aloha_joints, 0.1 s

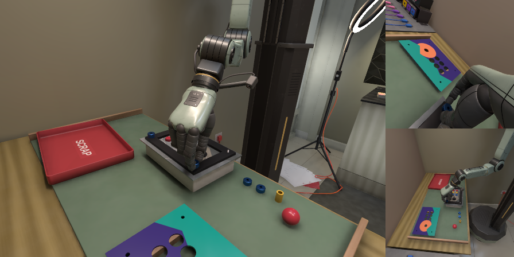R joints -56 7 89 -8 -60 14, 397 452 894, 0 -1 -100, 72 69 0, 6, tips 20 39 149, 22 74 150, 9 54 76, -14 51 67. Torso joints 813. Base. Camera 526 861 1166, -26 -87 -41, -96 27 3
[-0.972, 0.119, 1.550, -0.148, -1.042, 0.238, 0.05, 0.020, 0.039, 0.149, 0.022, 0.074, 0.150, 0.009, 0.054, 0.076, -0.014, 0.051, 0.067, 0.813, 0.000, 0.000, 0.000]

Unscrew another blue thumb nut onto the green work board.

[-0.906, 0.127, 1.540, 0.059, -1.029, -0.099, 0.00, 0.020, 0.049, 0.146, 0.023, 0.064, 0.147, 0.009, 0.054, 0.075, -0.014, 0.051, 0.067, 0.813, 0.000, 0.000, 0.000]
